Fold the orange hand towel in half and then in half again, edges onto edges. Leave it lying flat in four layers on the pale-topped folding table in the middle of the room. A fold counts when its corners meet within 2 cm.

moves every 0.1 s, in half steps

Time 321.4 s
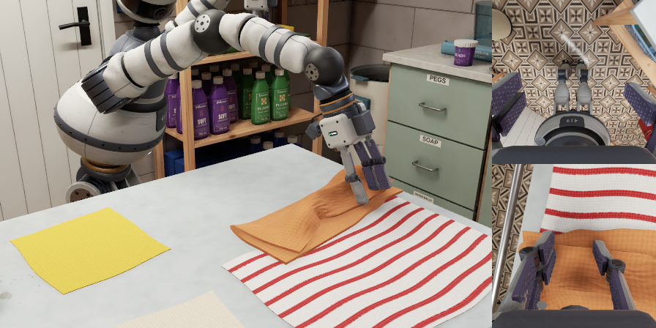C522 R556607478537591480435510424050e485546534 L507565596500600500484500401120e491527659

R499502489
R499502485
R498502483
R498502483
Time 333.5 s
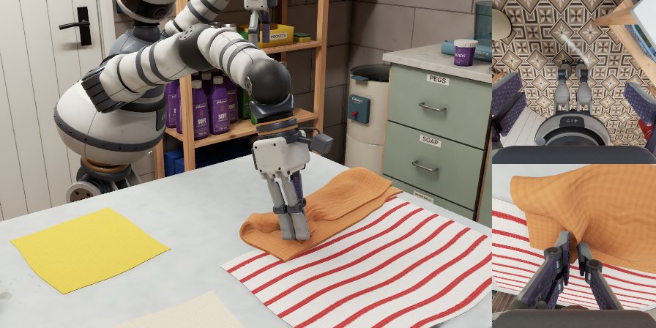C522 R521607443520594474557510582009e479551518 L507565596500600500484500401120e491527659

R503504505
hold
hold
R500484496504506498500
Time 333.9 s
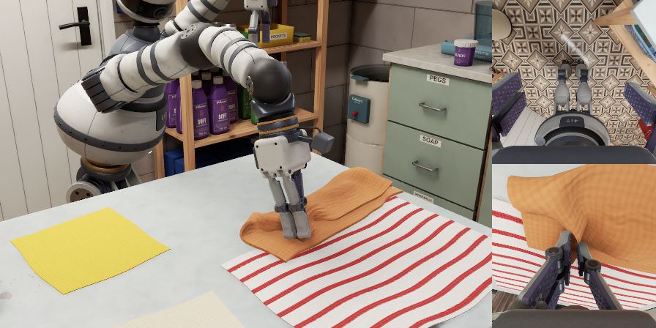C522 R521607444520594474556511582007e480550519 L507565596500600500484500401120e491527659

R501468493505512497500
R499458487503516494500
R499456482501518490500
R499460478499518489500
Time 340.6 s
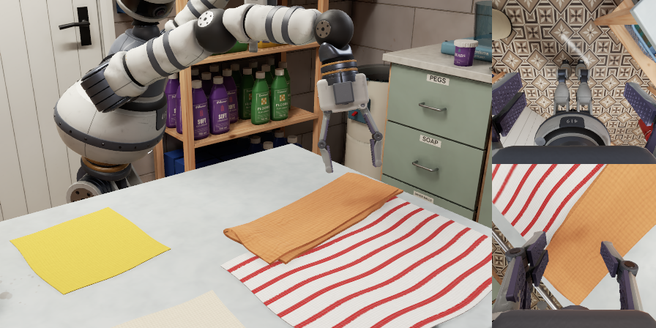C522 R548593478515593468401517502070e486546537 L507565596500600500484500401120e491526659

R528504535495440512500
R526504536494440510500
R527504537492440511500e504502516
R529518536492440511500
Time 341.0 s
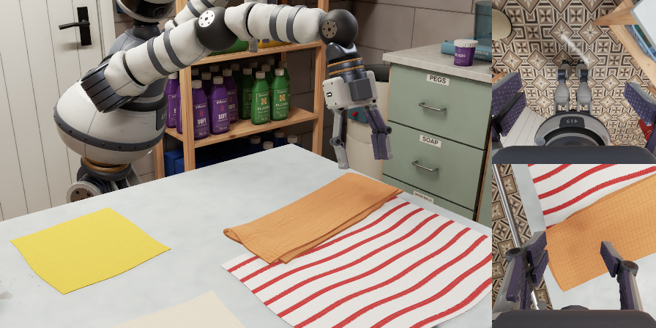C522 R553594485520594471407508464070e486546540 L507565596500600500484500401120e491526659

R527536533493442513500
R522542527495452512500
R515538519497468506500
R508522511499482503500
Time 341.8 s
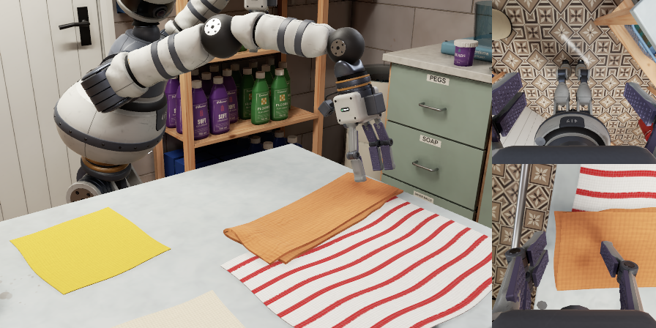C522 R559603492523594476431498427070e488549541 L507565596500600500484500401120e491527659

R503512501
R504524503499500498500
R501526502
R501520502
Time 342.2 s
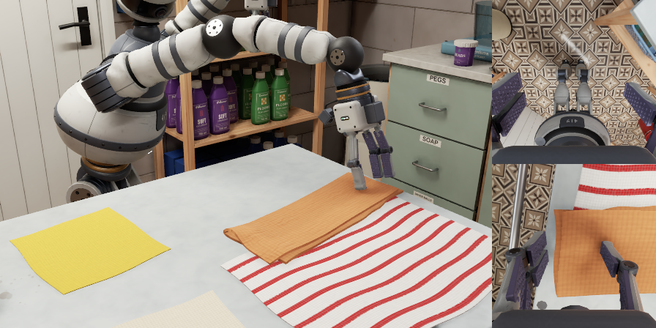C522 R560608492523594475431498427070e489550542 L507565596500600500484500401120e491527659

R500514500
R500512500498500501492
hold
hold
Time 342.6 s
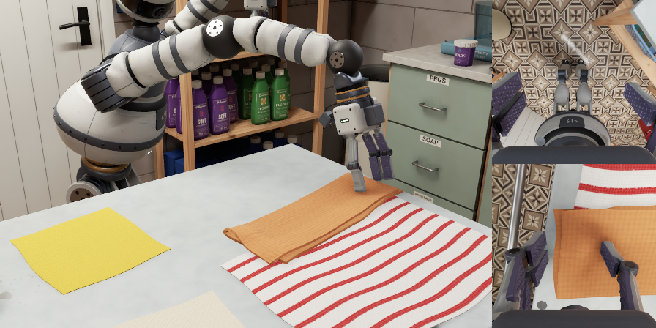C522 R560608493524594474431497427070e489550543 L507565596500600500484500401120e491526659

hold
R498510496
hold
R498510496500502500490
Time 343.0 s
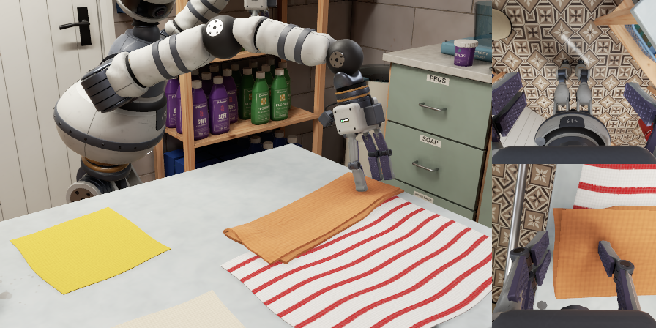C522 R560608493524594475431498427061e489550543 L507565596500600500484500401120e491527659

R496510493
R493510492499500503490
R492508490
R493510492500500500490
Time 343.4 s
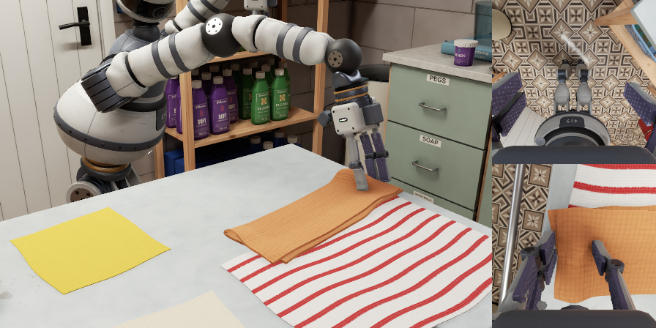C522 R559608492524594475431498427045e489549543 L507565596500600500484500401120e491527659

R492508490505500497500
R493508492510498492490
R492508490513498491500
R491508491515496490490
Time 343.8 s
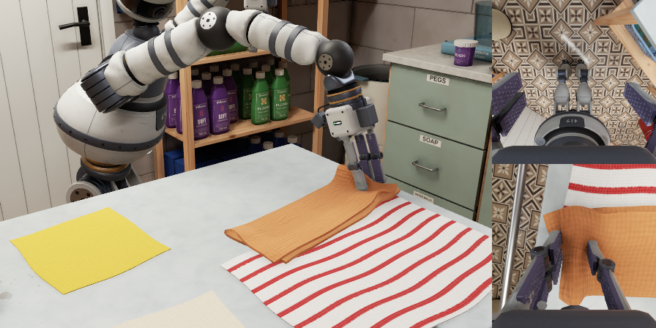C522 R557607490528594479432504427032e487546541 L507565596500600500484500401120e491527659

R492508490517496489490
R492508490516498487490
R491510491513498491490
R491510491510498492490
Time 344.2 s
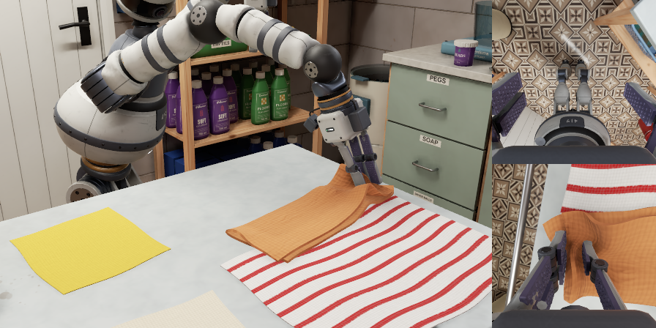C522 R556607488537592489435517426020e483541536 L507565596500600500484500401120e491527659

R488512486507500496490
R487512484503500501491
R491514487501500502491
R493512492501502502491
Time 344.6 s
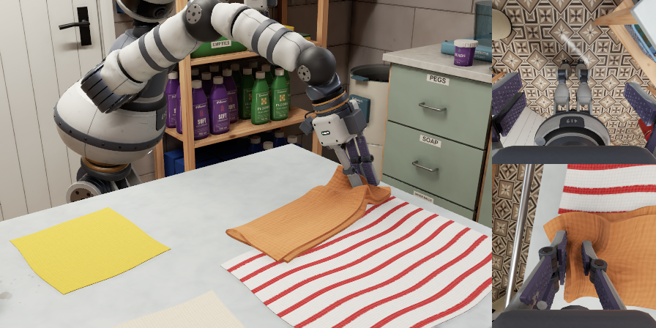C522 R554607486539591491436520426018e481540534 L507565596500600500484500401120e491527659

hold
hold
hold
R490488485503500510500
R477472471504502516500
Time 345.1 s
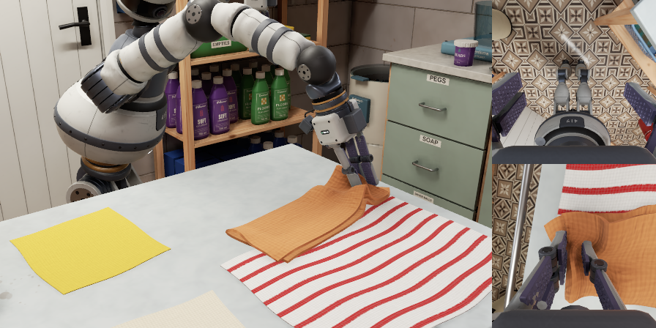C522 R553606485537593491435519426018e481541533 L507565596500600500484500401120e491527659

R468454463504502516500
R463440458501502515491
R461434458497504511493
R461436458492504507493
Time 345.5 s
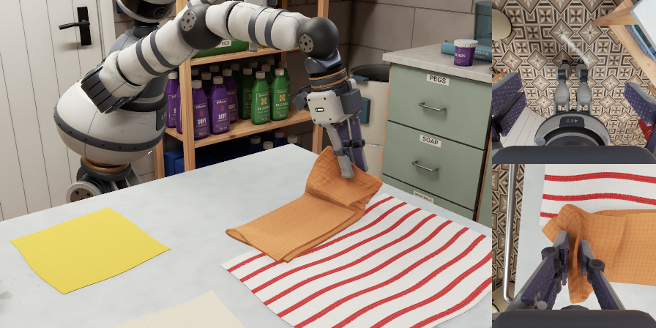C522 R546594477527596492432513428013e479542526 L507565596500600500484500401120e491526659

R459436459489504501493
R458440457488504502500
R453460453489504504494
R451486447490504508494
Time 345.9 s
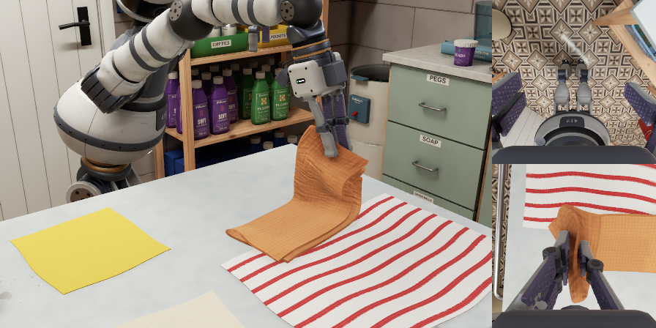C522 R538583469526595484430507429011e474537524 L507565596500600500484500401120e491526659

R453516448496502509494
R459536454501502511500
R462548459501502511500
R463552461501500511500
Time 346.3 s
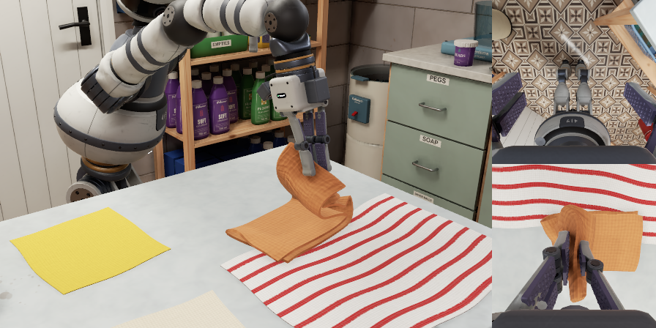C522 R527588458519597483429501430011e472539519 L507565596500600500484500401120e491527659

R463550461502500508500
R465548462502502508500
R472542470501502506500
R482532480502500504500
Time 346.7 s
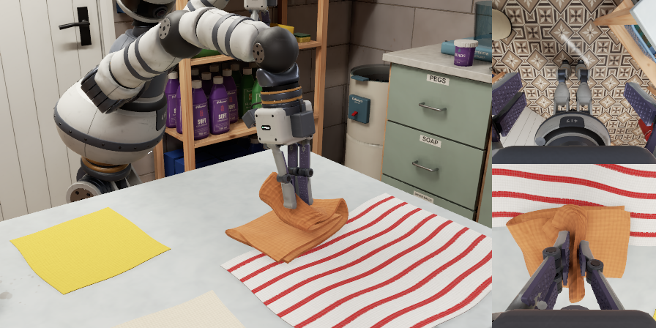C522 R519599450513598485429499430011e471544513 L507565596500600500484500401120e491526659

R490516490
hold
hold
hold
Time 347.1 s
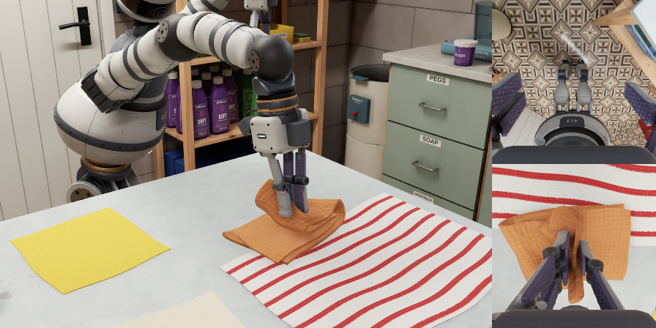C522 R518600449513598486429499430011e471545512 L507565596500600500484500401120e491526659

R496504497499510498500
R495504496500518496500
R494504497502522495500
R494504494502522495500
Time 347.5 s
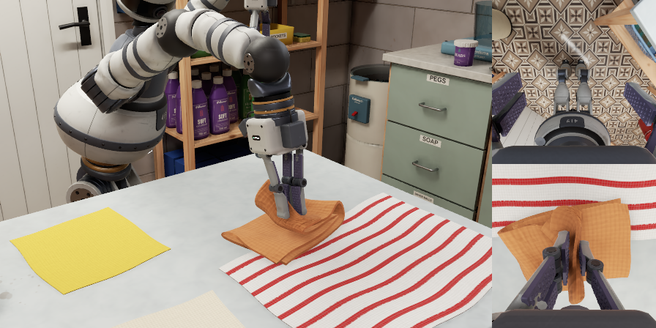C522 R517601448515598485422502437011e470543513 L507565596500600500484500401120e491527659

R494504494502522495500
R495504496502520495500
R496502497500512496500
R497502499
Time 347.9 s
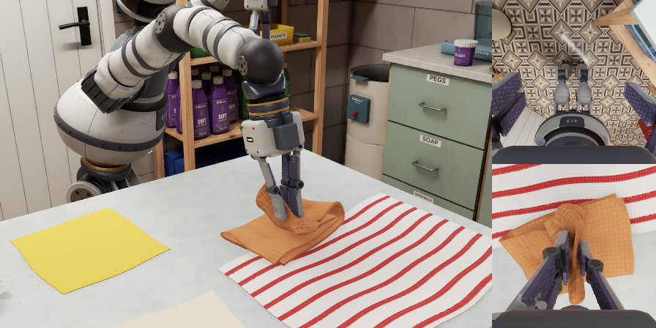C522 R516601448517597483415506448011e470542514 L507565596500600500484500401120e491527659

hold
hold
R500492500
R499482498502502499500
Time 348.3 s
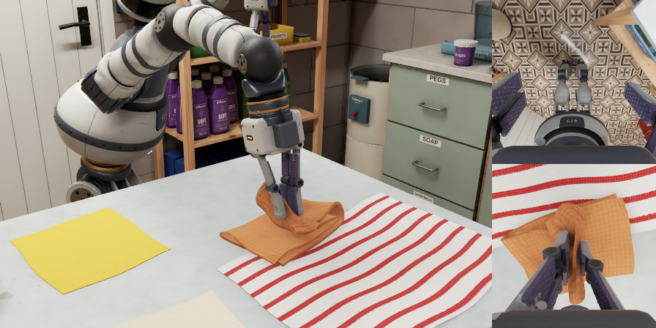C522 R516600448517597483415506448011e469541514 L507565596500600500484500401120e491527659

R497486495
R494494489502504499500
R494500489502506499500
R495500491
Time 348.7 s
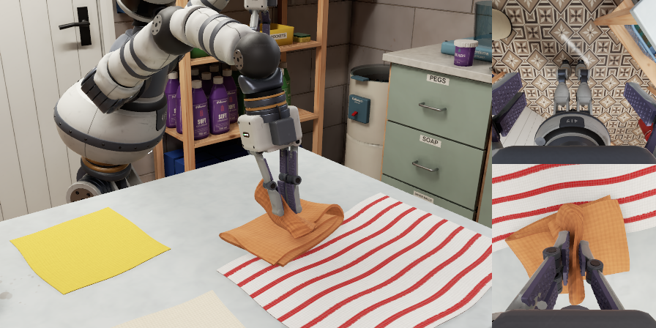C522 R515598446518597484414508450011e468542512 L507565596500600500484500401120e491527659

R495502496500504500500
R496502497500502500500
R500500500
hold
hold
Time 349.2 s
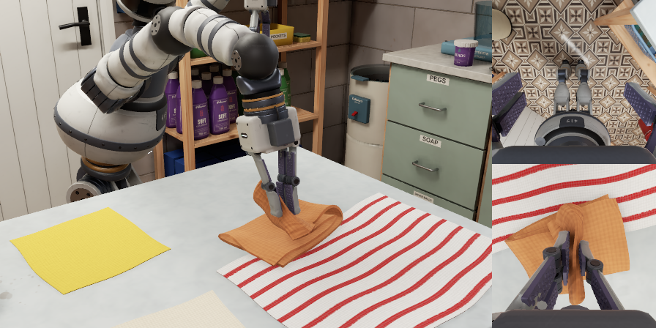C522 R515599446518597484413508451011e468542512 L507565596500600500484500401120e491526659

hold
R499504498500498500500
R501506497500498500524
R501506497498498501500
R500502500
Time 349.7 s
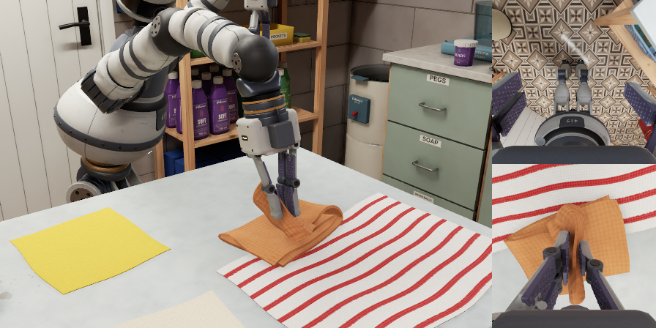C522 R515600445518597484414508450011e468542511 L507565596500600500484500401120e491527659

hold
hold
hold
R500500500500500500535
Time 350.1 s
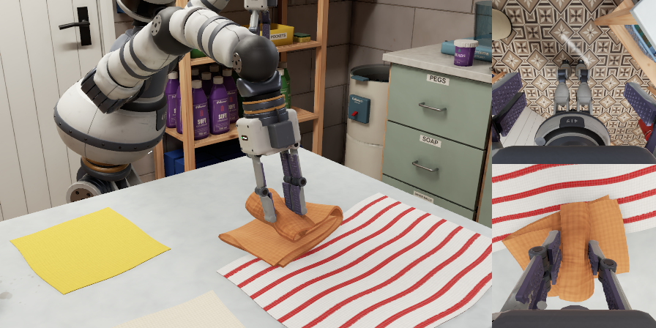C522 R515599445518597484414507450035e468542512 L507565596500600500484500401120e491527659

R495500496
R488500491
R483498486
R481496483
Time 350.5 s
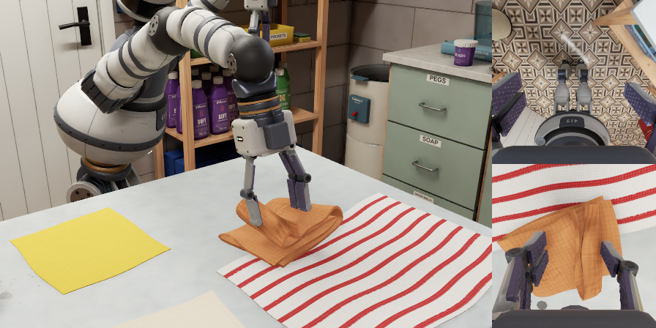C522 R513599443518597484414507450070e467542511 L507565596500600500484500401120e491527659

R479490482
R476480481
R479464482499500498500
R481452486496502497500
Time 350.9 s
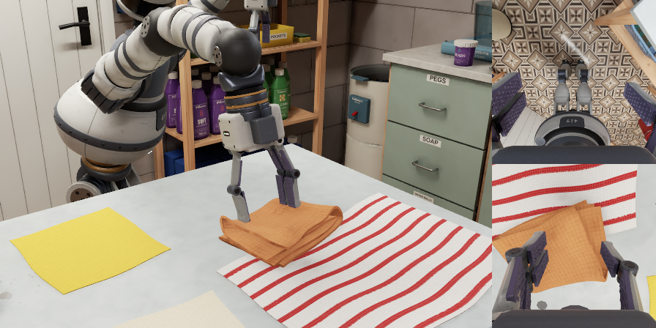C522 R508596440518597484414507449070e464542508 L507565596500600500484500401120e491527659

R486442492494502497500
R494436497492500493500e492474514
R497458499
R500486500
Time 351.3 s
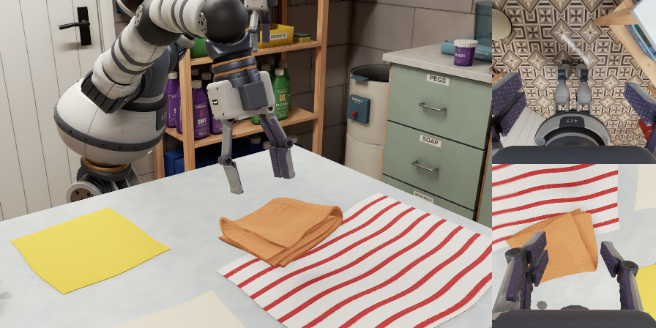C522 R506583438522595479414509449070e461537509 L507565596500600500484500401120e491526659

hold
hold
R512520498497490499486
R526540493495478498500
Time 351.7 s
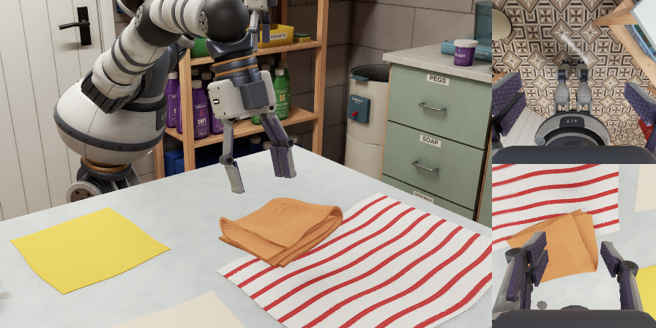C522 R507584438523595479416508447070e462538509 L507565596500600500484500401120e491526659

R534556491494470497500
R535556490493468495500
R532552492493470495500
R527540492493476495500
